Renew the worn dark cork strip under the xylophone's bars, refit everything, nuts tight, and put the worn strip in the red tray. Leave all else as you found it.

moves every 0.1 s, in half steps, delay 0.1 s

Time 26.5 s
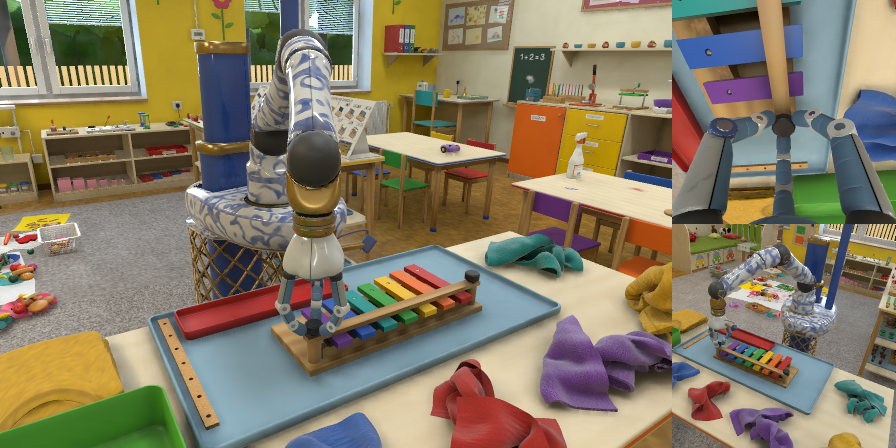C520 R490596404500600500515500401024t500480646i517510646m482510647e479502478

R499502502500392500500
R500502500502390501500e481496497
R500502500502390501500
R499502502500390500500
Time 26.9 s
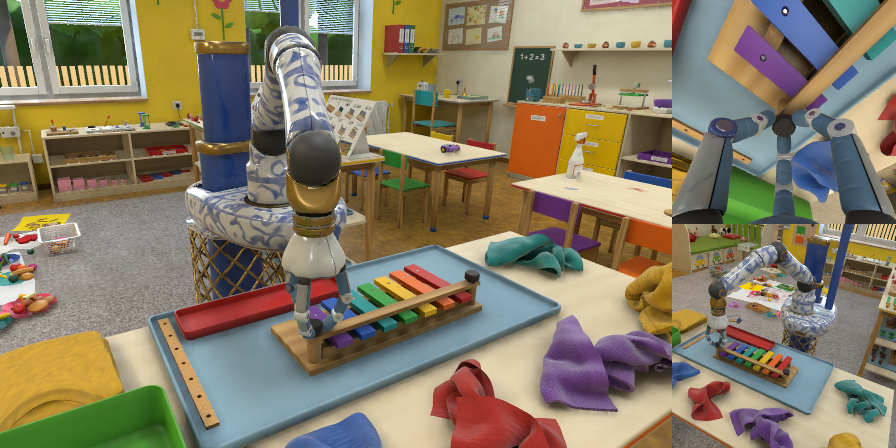C520 R490596404500600500582500443024t500480646i517510646m482510647e474502477

R499502502501392498500
R500502500502392501500
R498502499500390500500
R497502501500392500500
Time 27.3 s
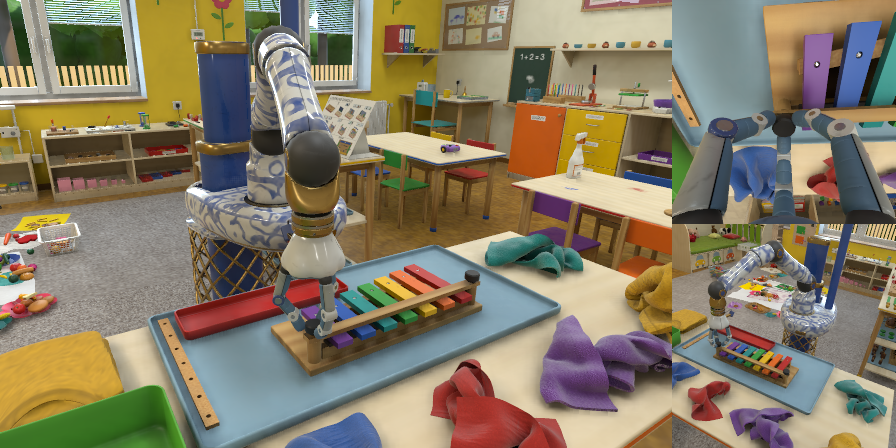C520 R490596404500600500598500520024t500480646i517510646m482510647e468502475

R498502499500392500500
R500502500500390500500
R500502500500390500500
R500502500500392500500
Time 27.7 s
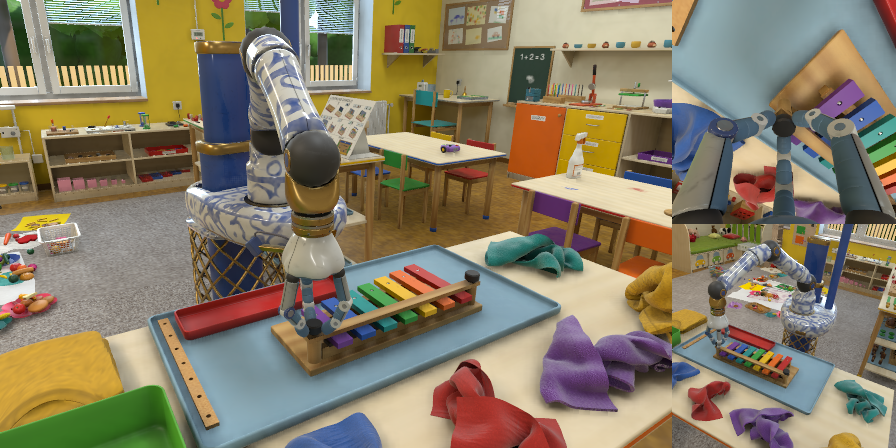C520 R490596404500600500553500585024t500480646i516510646m482510647e463503474

R498502499500394500500
R498502499500422500500
R500502500500466500500
hold
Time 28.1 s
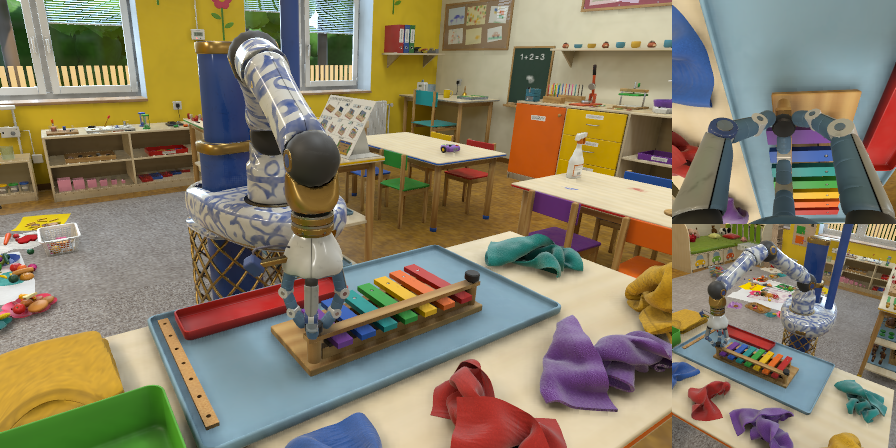C520 R490596404500600500492500600024t500480646i516510646m482510647e459504473

R500502500500500500500t500504499i496497498m506497498
Rt500503499m505497498
R499502502500502500500t500502499i498499499m502499499
R499502502500504500500t500500499i499500500m500501500
R500504500500520500500t500499500i501501500m499501500
